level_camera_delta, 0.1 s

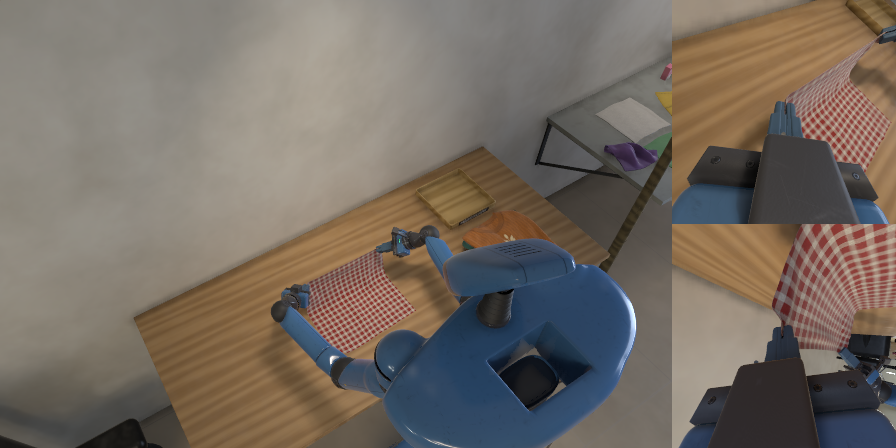R 117 1784 1356, -78 60 18, 1 30 -95, 2. L -171 1784 1178, 29 56 77, 95 -11 -28, 2. Base. Camera 2741, -2 77 64, 100 3 0

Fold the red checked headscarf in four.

R506503490503498498499 L506503490500503505498 B500500500
